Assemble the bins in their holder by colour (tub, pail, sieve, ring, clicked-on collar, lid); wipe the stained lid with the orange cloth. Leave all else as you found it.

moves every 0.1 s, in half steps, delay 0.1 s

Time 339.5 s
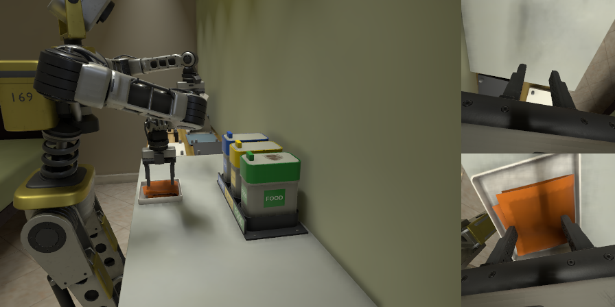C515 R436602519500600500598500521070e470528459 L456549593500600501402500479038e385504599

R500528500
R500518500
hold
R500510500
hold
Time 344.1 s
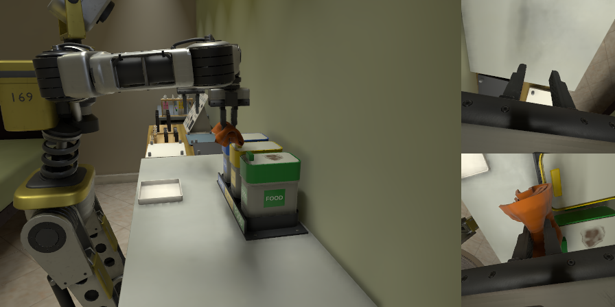C515 R501545480500600500598500521017e488496409 L456549593500600501402500479038e385504599

R592486445
R588500447
R575526454
R558548464
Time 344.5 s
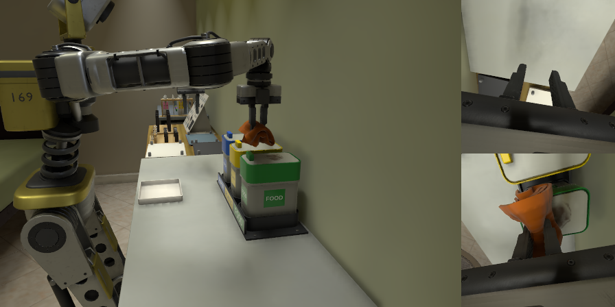C515 R518544470500600501598500521017e487496405 L456549593500600501402500479038e385504599

R532552481
R511546495
R500536502
R498528502
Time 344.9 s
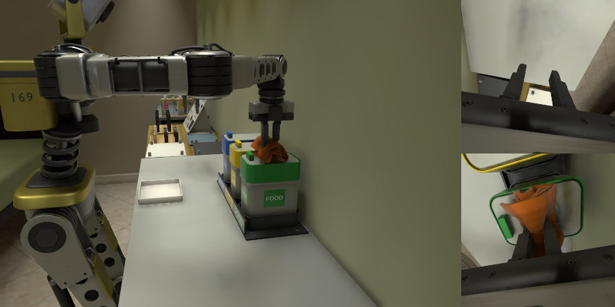C515 R524555466500600500598500521017e487502404 L456549593500600501402500479038e385504599

R498518500
hold
hold
R511512495
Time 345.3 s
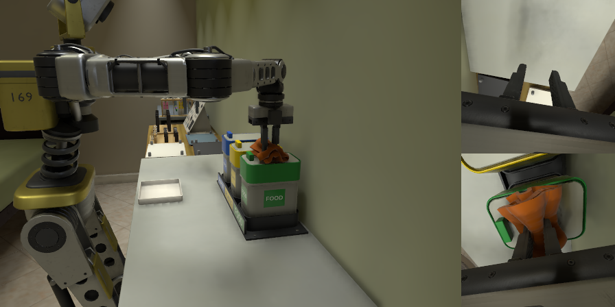C515 R524556466501600501598499521017e487502404 L456549593500600501402500479038e385504599

R523512492
R532512499
R533510510
R514510518
